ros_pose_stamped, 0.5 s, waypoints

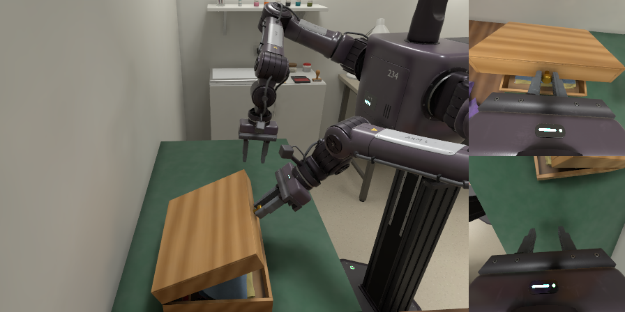R 452 -103 172, 8 -1 -100, 98 -19 9, 46. L 506 150 182, 72 -12 -68, -17 -99 0, 21. Base. Camera 702 734 681, -19 -85 -50, -98 22 1
right_pose: {position: {x: 0.4524, y: -0.1027, z: 0.1723}, orientation: {x: 0.770, y: 0.636, z: 0.028, w: 0.033}}
right_gripper: {position: 0.0458}
left_pose: {position: {x: 0.5062, y: 0.1498, z: 0.1822}, orientation: {x: 0.914, y: -0.077, z: 0.397, w: 0.034}}
left_gripper: {position: 0.0214}
base: {forward: 0.0000, left: 0.0000, turn_left: 0.000}

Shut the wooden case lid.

right_pose: {position: {x: 0.4521, y: -0.1025, z: 0.1725}, orientation: {x: 0.770, y: 0.636, z: 0.028, w: 0.033}}
left_pose: {position: {x: 0.4827, y: 0.1550, z: 0.1251}, orientation: {x: 0.909, y: -0.074, z: 0.409, w: 0.031}}
left_gripper: {position: 0.0155}
base: {forward: 0.0000, left: -0.0001, turn_left: 0.000}
